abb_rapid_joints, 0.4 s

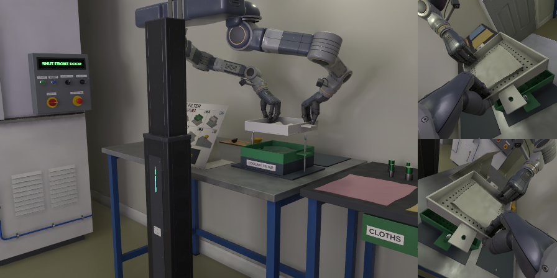R joints 74 78 -105 86 117 -71 -88, 399 -293 1054, -3 -1 -100, -4 100 -1, 0, tips 14 40 123, 19 52 124, 4 53 125, -13 52 121, -29 52 109. L joints 19 76 -104 90 91 -41 -23, 393 -80 1052, -3 0 -100, -1 100 0, 0, tips 15 -38 124, 21 -51 126, 3 -51 126, -12 -51 122, -28 -50 109. Torso joints 776. Base. Camera -962 -1181 1270, 66 73 -17, 74 -67 -1
T_ROB_R: MoveAbsJ [73.6,78.1,-105.0,85.8,117.1,-70.9,-88.1], vmax, fine, tool0;
T_ROB_R: g_MoveTo 0.0;
T_ROB_R: Set_thumb [14.2,39.9,123.3];
T_ROB_R: Set_index [18.9,52.5,124.3];
T_ROB_R: Set_middle [4.4,52.8,124.7];
T_ROB_R: Set_ring [-13.0,52.4,121.4];
T_ROB_R: Set_little [-29.0,51.6,109.0];
T_ROB_L: MoveAbsJ [18.8,75.7,-104.2,89.8,91.0,-41.2,-23.1], vmax, fine, tool0;
T_ROB_L: g_MoveTo 0.0;
T_ROB_L: Set_thumb [14.9,-38.3,123.8];
T_ROB_L: Set_index [21.1,-50.8,125.6];
T_ROB_L: Set_middle [2.5,-51.0,125.7];
T_ROB_L: Set_ring [-12.3,-51.0,122.0];
T_ROB_L: Set_little [-28.4,-49.5,109.2];
Set_torso [775.9];
Set_base [0.0,0.0,0.0];

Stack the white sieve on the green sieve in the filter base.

T_ROB_R: MoveAbsJ [77.8,77.4,-108.0,89.5,115.9,-68.8,-88.2], vmax, fine, tool0;
T_ROB_R: g_MoveTo 0.5;
T_ROB_R: Set_thumb [18.9,79.9,98.3];
T_ROB_R: Set_index [19.7,34.2,114.9];
T_ROB_R: Set_middle [4.8,43.5,119.7];
T_ROB_R: Set_ring [-11.9,45.0,118.1];
T_ROB_R: Set_little [-27.5,48.4,108.3];
T_ROB_L: MoveAbsJ [19.4,74.3,-107.1,93.4,85.6,-38.6,-17.0], vmax, fine, tool0;
T_ROB_L: Set_thumb [19.1,-79.3,99.7];
T_ROB_L: Set_index [18.9,-27.9,113.6];
T_ROB_L: Set_middle [4.5,-41.2,120.3];
T_ROB_L: Set_ring [-11.6,-46.8,120.3];
T_ROB_L: Set_little [-26.2,-45.1,107.3];
Set_base [0.0,-0.1,0.0];
